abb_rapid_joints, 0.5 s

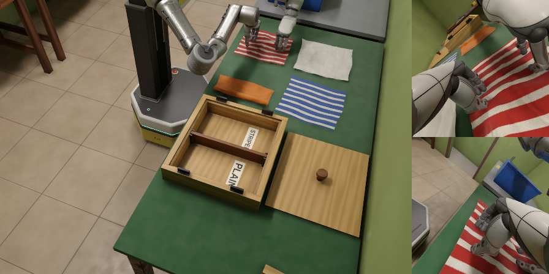R joints 52 44 -64 130 66 -59 0, 456 2 16, 0 2 -100, -1 100 2, 39, tips 12 9 134, 25 66 135, 6 63 135, -11 61 132. L joints 71 42 -75 100 93 -48 -24, 613 0 16, 1 -2 -100, 0 100 -2, 17, tips 15 -28 134, 25 -61 135, 7 -61 135, -11 -61 131. Torso joints 625. Base. Camera 800 -1476 1064, -23 59 -77, 93 37 1
T_ROB_R: MoveAbsJ [52.0,44.1,-64.3,130.0,66.5,-59.4,-0.5], vmax, fine, tool0;
T_ROB_R: g_MoveTo 38.9;
T_ROB_R: Set_thumb [11.9,9.5,133.7];
T_ROB_R: Set_index [24.8,66.4,135.4];
T_ROB_R: Set_middle [6.5,62.8,135.5];
T_ROB_R: Set_ring [-11.3,61.1,131.5];
T_ROB_L: MoveAbsJ [70.8,41.7,-74.6,100.3,93.2,-47.6,-24.0], vmax, fine, tool0;
T_ROB_L: g_MoveTo 16.9;
T_ROB_L: Set_thumb [14.8,-28.1,134.3];
T_ROB_L: Set_index [24.8,-61.3,135.4];
T_ROB_L: Set_middle [6.6,-60.9,135.4];
T_ROB_L: Set_ring [-11.3,-61.3,131.4];
Set_torso [625.3];
Set_base [0.0,0.0,0.0];

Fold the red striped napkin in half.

T_ROB_R: MoveAbsJ [51.9,44.2,-64.4,129.9,66.5,-59.3,-0.5], vmax, fine, tool0;
T_ROB_R: g_MoveTo 23.4;
T_ROB_R: Set_thumb [13.8,23.3,132.8];
T_ROB_R: Set_index [24.7,62.6,134.3];
T_ROB_R: Set_middle [6.6,58.3,134.2];
T_ROB_R: Set_ring [-11.3,57.0,131.7];
T_ROB_L: MoveAbsJ [70.7,41.6,-74.5,100.1,93.3,-47.6,-24.1], vmax, fine, tool0;
T_ROB_L: g_MoveTo 0.0;
T_ROB_L: Set_thumb [16.5,-40.3,134.8];
T_ROB_L: Set_index [24.9,-50.6,134.7];
T_ROB_L: Set_middle [6.6,-51.2,135.5];
T_ROB_L: Set_ring [-11.3,-51.5,131.6];
Set_base [0.0,-0.1,0.0];
